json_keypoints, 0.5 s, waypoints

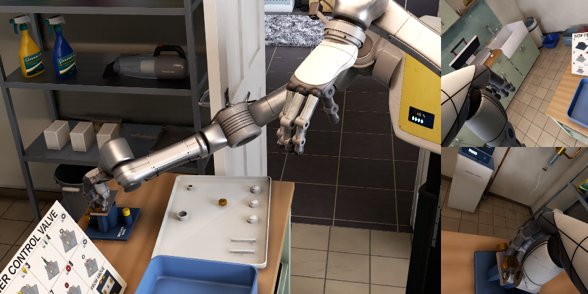R 631 -758 105, 0 0 -100, 2 -100 0, 16, tips 16 34 134, 27 66 135, 9 67 135, -11 45 61. L 652 6 626, 0 0 -100, -100 0 0, 104, tips 9 10 133, 25 -112 135, 7 -113 135, -11 -113 131. Base. Camera 1355 527 1096, -60 -63 -50, -70 71 -5
{"right": {"points": [630.9, -758.1, 225.1, 630.6, -739.8, 105.1, 631.5, -776.2, 105.1], "thumb": [15.8, 33.7, 133.8], "index": [27.0, 65.7, 134.5], "middle": [8.9, 67.1, 135.1], "ring": [-10.6, 44.6, 61.4]}, "left": {"points": [652.3, 5.3, 746.3, 590.2, 5.6, 626.4, 713.9, 5.6, 626.3], "thumb": [8.8, 9.9, 133.1], "index": [24.9, -112.5, 134.8], "middle": [6.5, -112.6, 135.3], "ring": [-11.3, -113.2, 131.3]}, "base": [0.0, 0.0, 0.000]}

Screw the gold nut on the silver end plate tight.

{"right": {"points": [631.9, -758.1, 223.8, 631.7, -736.5, 103.9, 632.5, -779.2, 103.8], "thumb": [15.4, 29.4, 134.1], "index": [27.5, 70.2, 134.7], "middle": [8.5, 71.1, 135.4], "ring": [-10.6, 44.5, 63.3]}, "left": {"points": [653.2, 5.4, 746.0, 591.0, 5.7, 626.1, 714.7, 5.8, 625.8]}}
